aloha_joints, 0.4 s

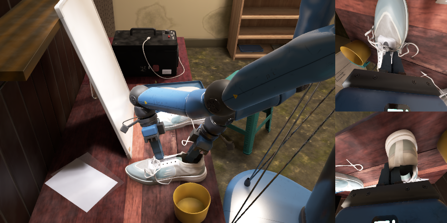R joints -44 -7 97 -15 -70 40, 394 15 57, 42 6 -91, -12 99 1, 8. L joints -24 37 38 -5 -100 -142, 500 52 74, -36 25 -90, 18 -93 -33, 8. Torso joints 497. Base. Camera 293 772 825, 19 -78 -60, -97 -25 1
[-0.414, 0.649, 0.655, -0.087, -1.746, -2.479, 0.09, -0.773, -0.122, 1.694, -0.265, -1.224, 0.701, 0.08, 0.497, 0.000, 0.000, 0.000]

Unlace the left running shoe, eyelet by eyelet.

[-0.413, 0.640, 0.685, -0.086, -1.766, -2.482, 0.00, -0.770, -0.123, 1.686, -0.263, -1.217, 0.700, 0.00, 0.496, 0.000, 0.000, 0.000]
